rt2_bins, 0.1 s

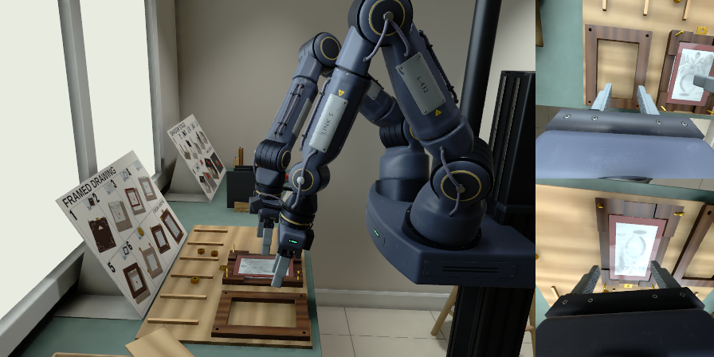R 457 37 82, 9 3 -100, -16 99 1, 92. L 418 226 96, 25 1 -97, 0 -100 -1, 46. Base. Camera 422 1007 549, 3 -95 -30, -100 -3 2

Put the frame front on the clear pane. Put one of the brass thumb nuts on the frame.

0 130 117 131 128 118 150 76 134 118 120 127 122 128 149 128 128 128
